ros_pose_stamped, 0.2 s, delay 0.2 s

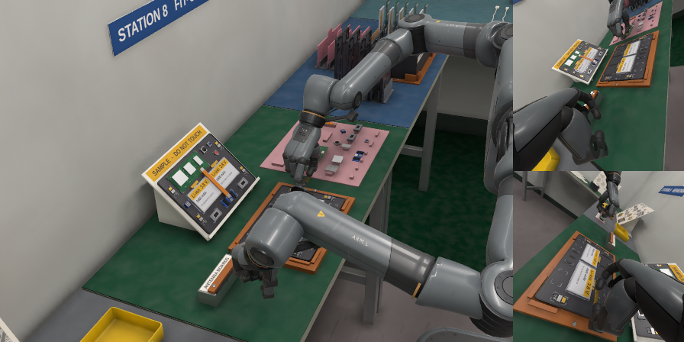R 528 28 57, 0 -1 -100, 29 96 -1, 13, tips 17 26 108, 26 65 110, 6 45 64, -14 43 57. L 501 428 76, 0 -1 -100, -70 71 0, 9, tips 17 -28 107, 26 -64 109, 6 -44 74, -13 -40 66. Base. Camera 184 1219 869, 31 -79 -53, -94 -34 -5
right_pose: {position: {x: 0.5278, y: 0.0284, z: 0.0575}, orientation: {x: -0.145, y: -0.989, z: 0.004, w: 0.001}}
right_gripper: {position: 0.0133}
right_thumb: {thumb_x: 0.0168, thumb_y: 0.0256, thumb_z: 0.1079}
right_index: {index_x: 0.0256, index_y: 0.0653, index_z: 0.1096}
right_middle: {middle_x: 0.0056, middle_y: 0.0453, middle_z: 0.0637}
right_ring: {ring_x: -0.0135, ring_y: 0.0426, ring_z: 0.0565}
left_pose: {position: {x: 0.5009, y: 0.4278, z: 0.0761}, orientation: {x: 0.378, y: -0.926, z: 0.003, w: 0.002}}
left_gripper: {position: 0.0092}
left_thumb: {thumb_x: 0.0173, thumb_y: -0.0282, thumb_z: 0.1075}
left_index: {index_x: 0.0255, index_y: -0.0643, index_z: 0.1089}
left_middle: {middle_x: 0.0056, middle_y: -0.0437, middle_z: 0.0744}
left_ring: {ring_x: -0.0131, ring_y: -0.0405, ring_z: 0.0664}
base: {forward: 0.0000, left: 0.0000, turn_left: 0.000}

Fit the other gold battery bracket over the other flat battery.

right_pose: {position: {x: 0.5445, y: 0.0802, z: 0.0309}, orientation: {x: -0.147, y: -0.989, z: 0.001, w: -0.002}}
right_gripper: {position: 0.0000}
right_thumb: {thumb_x: 0.0177, thumb_y: 0.0303, thumb_z: 0.1060}
right_index: {index_x: 0.0246, index_y: 0.0583, index_z: 0.1067}
right_middle: {middle_x: 0.0056, middle_y: 0.0446, middle_z: 0.0642}
right_ring: {ring_x: -0.0134, ring_y: 0.0427, ring_z: 0.0565}
left_pose: {position: {x: 0.5008, y: 0.4279, z: 0.0758}, orientation: {x: 0.378, y: -0.926, z: 0.003, w: 0.002}}
left_gripper: {position: 0.0097}
left_thumb: {thumb_x: 0.0174, thumb_y: -0.0283, thumb_z: 0.1075}
left_index: {index_x: 0.0259, index_y: -0.0643, index_z: 0.1089}
left_middle: {middle_x: 0.0056, middle_y: -0.0437, middle_z: 0.0745}
left_ring: {ring_x: -0.0132, ring_y: -0.0405, ring_z: 0.0665}
